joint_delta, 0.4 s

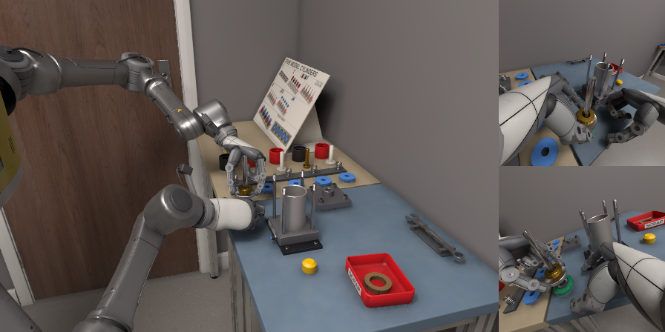R joints 25 27 -53 117 -8 -61 117, 602 9 27, 31 74 -59, 92 -39 0, 41, tips 12 12 134, 16 90 136, 7 47 80, -11 43 71. L joints 64 59 -81 113 53 -23 79, 623 60 59, -21 -59 -78, -94 34 0, 28, tips 13 -17 134, 17 -75 136, 7 -48 68, -11 -47 60. Torso joints 651. Base. Camera 444 -740 500, 21 89 -42, 97 -24 -2

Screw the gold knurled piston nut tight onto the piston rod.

R500500500500500500500501t500500500i500500500m500500499r500500500 L490497505498487502502485t501488498i501512498m500500500r500500500 B500500500
